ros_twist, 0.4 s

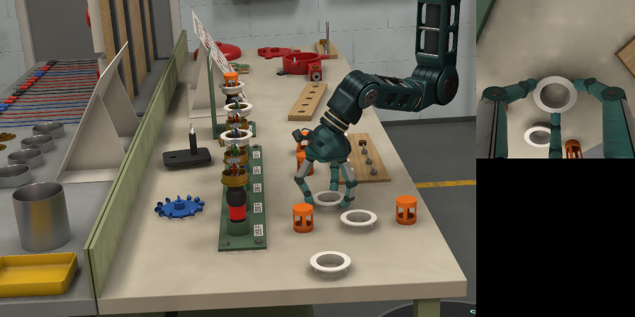R 329 209 22, 0 0 -100, -96 -28 0, 68, tips 0 -43 153, 36 21 152, -37 21 152. Base. Camera 346 1665 668, 11 -93 -35, -99 -9 -7

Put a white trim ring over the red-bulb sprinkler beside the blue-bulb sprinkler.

twist: {linear: {x: 0.003, y: -0.002, z: 0.039}, angular: {x: 0.00, y: 0.00, z: -0.01}}
gripper: {position: 0.054}
thumb: {thumb_x: 0.000, thumb_y: 0.000, thumb_z: 0.000}
index: {index_x: 0.000, index_y: 0.000, index_z: 0.000}
middle: {middle_x: 0.000, middle_y: 0.000, middle_z: 0.000}
cmd_vel: {linear: {x: 0.000, y: 0.000}, angular: {z: 0.000}}
